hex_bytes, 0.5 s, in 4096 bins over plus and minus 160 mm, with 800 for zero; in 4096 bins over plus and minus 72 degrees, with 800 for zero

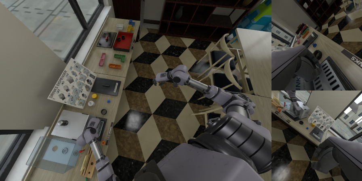R 190 694 352, 0 100 0, -98 0 19, 16, tips 15 31 125, 22 62 125, 5 62 125, -11 40 66, -27 37 59. L -340 879 53, -15 99 7, -21 4 -98, 2, tips 16 -41 122, 21 -58 125, 5 -57 124, -12 -43 56, -28 -40 51. Base. Camera 942, 0 92 39, 100 0 0

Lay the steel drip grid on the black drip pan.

800800800800800800D458008008008008008008008008008008008008008008007DC7E387F7D087A7FFFEA800800800800800800800800800800800800800800800800800800
